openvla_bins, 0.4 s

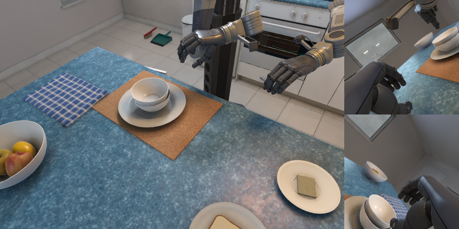R 59 -181 750, -59 63 51, -76 -21 -61, 42, tips 15 18 125, 21 75 125, 4 76 125, -12 76 121, -27 78 109. L 331 -87 727, -46 77 45, 78 11 61, 34, tips 15 -22 125, 21 -71 125, 4 -71 125, -13 -72 122, -28 -73 109. Camera 1517, -8 -69 -72

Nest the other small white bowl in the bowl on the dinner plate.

133 125 127 128 128 128 113 128 128 128 128 128 128 128 128 128 128 128 128 128 128 128 128 128 128 128 128 128 90 128 128 128 128 128 128 128 128 128 128 128 128 128 128 128
